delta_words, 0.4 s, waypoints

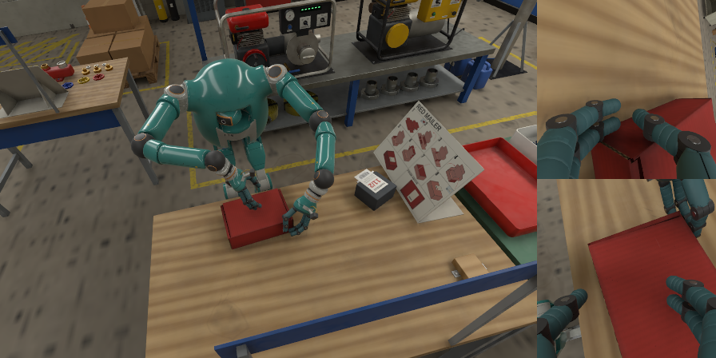R -117 894 741, 53 85 1, -3 3 -100, 89, tips 0 -53 146, 12 52 147, -12 54 147. L 4 958 615, -57 71 -42, -77 -63 -2, 12, tips 0 15 145, 12 -14 146, -12 -14 147. Base. Camera 1812, -6 73 68, 100 8 0

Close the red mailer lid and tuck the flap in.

R left 10 up 8 away 34 tipaway 0 open 1t500499500i500501500m500498500 L down 1 tipaway 1 ccw 1 close 1t500501501i500500500m500500500 B501500500
